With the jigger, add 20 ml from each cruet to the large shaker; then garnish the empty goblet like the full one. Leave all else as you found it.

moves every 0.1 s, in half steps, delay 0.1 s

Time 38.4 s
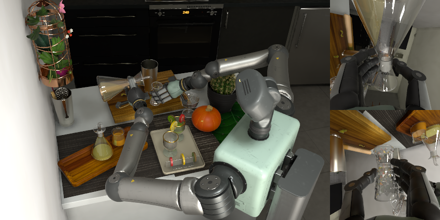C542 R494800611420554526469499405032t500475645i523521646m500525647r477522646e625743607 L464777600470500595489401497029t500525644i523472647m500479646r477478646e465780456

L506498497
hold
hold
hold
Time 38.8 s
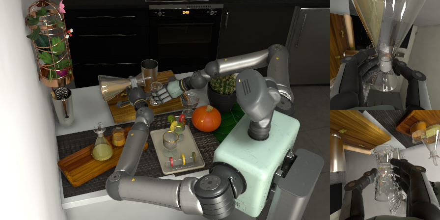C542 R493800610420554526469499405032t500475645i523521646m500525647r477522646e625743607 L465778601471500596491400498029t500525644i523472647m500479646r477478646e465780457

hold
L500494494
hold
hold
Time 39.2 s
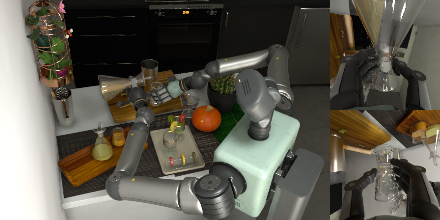C542 R494800611420554526469499405032t500475645i523521646m500525647r477522646e625744607 L465778601471501596491400498029t500525644i523472647m500479646r477478646e465780457

hold
L507488493496498520500
L512482492491496535500
L514476492491496538500i500516495m500514495
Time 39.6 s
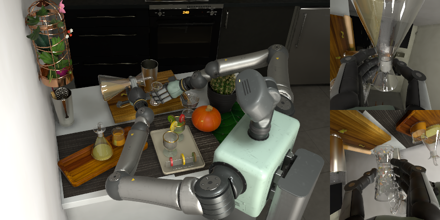C542 R493800610420554526469499405032t500475645i523521646m500525647r477522646e625744607 L465777601470500596496400499029t500525644i523472647m500479646r477479646e465779457

L516478494491496538500
L514476495490496539500
L514474498490498539500
L516472499490500539500
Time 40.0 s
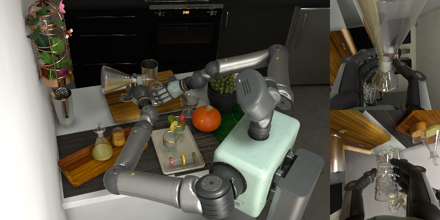C542 R494800610420554526469499405032t500475645i523521646m500525647r477522646e625744607 L468773600468498595523403506028t500525644i523473646m500479646r477479646e464773459

L516474499491500538500
L517472501491500538500
L518472499490500536500
L518472499492500532500
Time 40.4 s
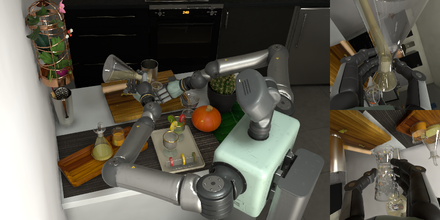C542 R493800611420554526469499405032t500475645i523521646m500525647r477522646e625744607 L471768601468496595548413513028t500525644i523473646m500479646r477478646e463765461

L517478501492500527500
L511484500495500518500
L506488497498500510500
hold
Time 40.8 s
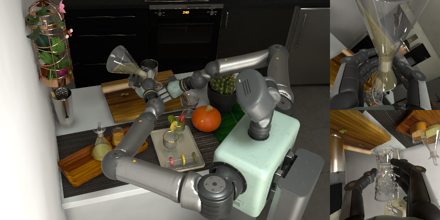C542 R494800610420554526469499405032t500475645i523521646m500525647r477522646e625743607 L475764602469495595564425517028t500525644i523473646m500479646r477478646e463759463

hold
hold
hold
hold
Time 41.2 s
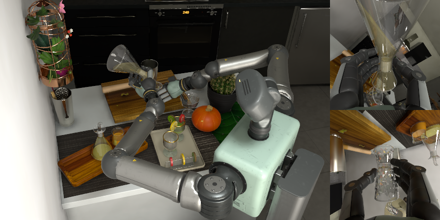C542 R493800610420554526469499405032t500475645i523521646m500525647r477522646e625743607 L475764602469495595565426518028t500525644i523473646m500479646r477478646e463758463

hold
hold
hold
hold
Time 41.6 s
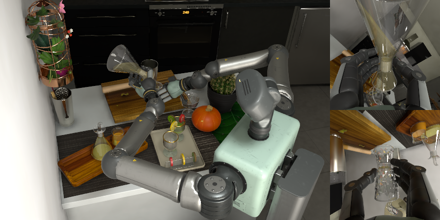C542 R494800610420554526469499405032t500475645i523521646m500525647r477522646e625743607 L475764602469495595565426518028t500525644i523473646m500479646r477478646e463758463

hold
hold
Lt500480493i500514496
hold
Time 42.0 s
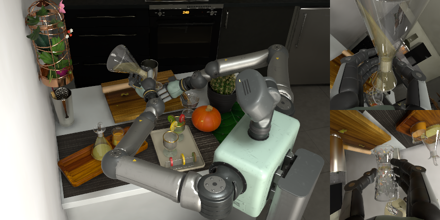C542 R494800610420554526469499405032t500475645i523521646m500525647r477522646e625743607 L475764602469495595565426518028t500525644i523473646m500479646r477478646e463758463

hold
hold
hold
hold
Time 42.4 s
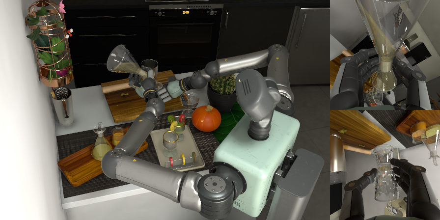C542 R494800610420554526469499405032t500475645i523521646m500525647r477522646e625743607 L475764602469495595565426518028t500525645i523473646m500479646r477478646e463758463

hold
hold
hold
hold
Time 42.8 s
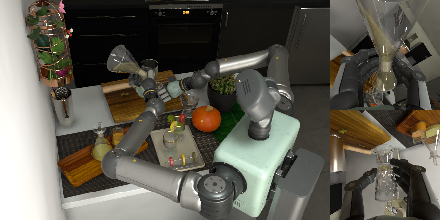C542 R494800610420554526469499405032t500475645i523521646m500525647r477522646e625743607 L475764602469495595565426518028t500525645i523473646m500479646r477478646e463758463

hold
hold
hold
Rm500488496
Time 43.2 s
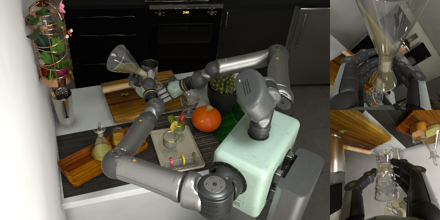C542 R494800610420554526469499405032t500475645i523521646m500525647r477522646e625743607 L475764602469495595565426518028t500525645i523473646m500479646r477478646e463758463

hold
hold
hold
hold
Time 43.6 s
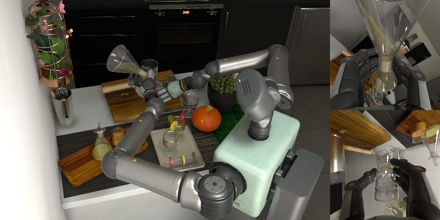C542 R494800610420554526469499405032t500475645i523521646m500525647r477521646e625743607 L475764602469495595565426518028t500525645i523473646m500479646r477478646e463758463

hold
hold
hold
hold
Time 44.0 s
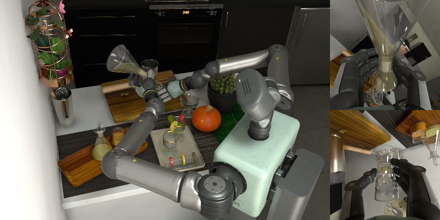C542 R494800610420554526469499405032t500475645i523521646m500525647r477521646e625743607 L475764602469495595565426518028t500525645i523473646m500479646r477478646e463758463

hold
hold
hold
hold
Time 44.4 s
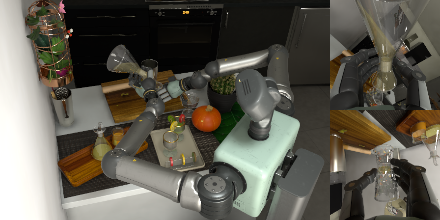C542 R494800610420554526469499405032t500475645i523521646m500525647r477521646e625743607 L475764602469495595565426518028t500525645i523473646m500479646r477478646e463758463

hold
hold
hold
hold
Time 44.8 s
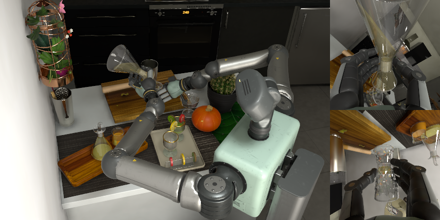C542 R494800610420554526469499405032t500475645i523521646m500525647r477521646e625743607 L475764602469495595565426518028t500525645i523473646m500479646r477478646e463758463

hold
hold
hold
hold
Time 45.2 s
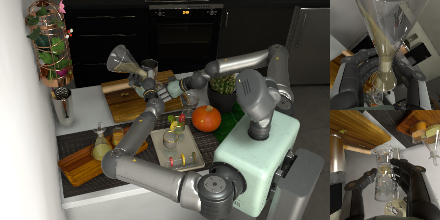C542 R494800610420554526469499405032t500475645i523521646m500525647r477521646e625743607 L475764602469495595565426518028t500525645i523473646m500479646r477478646e463758463

hold
hold
hold
Lr500513495
